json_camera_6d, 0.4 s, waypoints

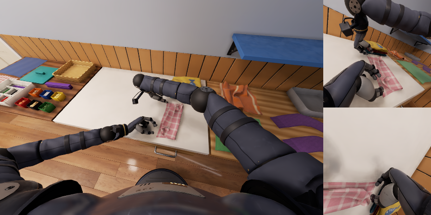R 19 -38 691, 83 46 31, -29 -11 95, 14, tips 15 26 125, 15 67 126, 7 43 74, -10 41 66, -21 39 59. L -46 115 586, 86 43 27, -27 84 -47, 26, tips 15 -26 124, 24 -67 126, 6 -67 125, -10 -41 66, -22 -39 59. Base. Head 0 53. Camera 1378, 0 -60 -80
{"right": {"position": [0.019, -0.038, 0.691], "rotation": [-0.467, 0.883, -0.043, -0.293, -0.109, 0.950], "gripper": 0.014, "thumb": [0.015, 0.026, 0.125], "index": [0.015, 0.067, 0.126], "middle": [0.007, 0.043, 0.074], "ring": [-0.010, 0.041, 0.066], "little": [-0.021, 0.039, 0.059]}, "left": {"position": [-0.046, 0.115, 0.586], "rotation": [0.429, -0.328, -0.841, -0.273, 0.841, -0.467], "gripper": 0.026, "thumb": [0.015, -0.026, 0.124], "index": [0.024, -0.067, 0.126], "middle": [0.006, -0.067, 0.125], "ring": [-0.010, -0.041, 0.066], "little": [-0.022, -0.039, 0.059]}, "base": [0.000, 0.000, 0.000], "head": [-0.002, 0.931]}

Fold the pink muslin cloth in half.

{"right": {"position": [-0.003, -0.065, 0.656], "rotation": [-0.660, 0.729, -0.182, -0.564, -0.322, 0.760], "gripper": 0.014, "thumb": [0.015, 0.026, 0.124], "index": [0.015, 0.068, 0.125], "middle": [0.007, 0.043, 0.074], "ring": [-0.010, 0.041, 0.065], "little": [-0.021, 0.039, 0.059]}, "left": {"position": [-0.090, 0.085, 0.565], "rotation": [0.737, -0.119, -0.665, -0.317, 0.808, -0.496], "gripper": 0.026, "thumb": [0.015, -0.026, 0.124], "index": [0.024, -0.067, 0.125], "middle": [0.006, -0.067, 0.125], "ring": [-0.010, -0.041, 0.065], "little": [-0.021, -0.039, 0.060]}, "base": [0.000, 0.000, 0.000], "head": [-0.002, 0.931]}
